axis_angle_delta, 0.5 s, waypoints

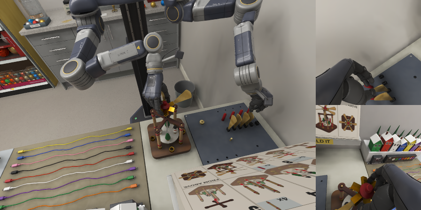R 501 42 245, 17 27 -95, 80 -60 -3, 33, tips 15 14 125, 15 80 125, 6 43 74, -10 41 66, -21 39 60. L 538 437 145, -1 -2 -100, 2 -100 2, 10, tips 15 -34 125, 23 -59 126, 6 -60 126, -10 -40 66, -21 -39 59. Base. Camera 883 -16 708, -65 5 -76, 19 98 -9

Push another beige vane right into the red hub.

right position: 0.0 0.0 0.0; thumb: 0.0 0.0 -0.1; middle: 0.0 0.0 0.0; little: 0.0 -0.1 0.0
left position: 0.0 0.1 -1.0; rotation: 0.92 -0.05 -0.39 1.5; thumb: 0.0 0.0 0.0; index: 0.0 0.0 0.0; middle: 0.0 0.0 0.0; ring: 0.0 0.0 0.0; little: 0.0 0.0 0.0
base: 0.0 0.0 0.0
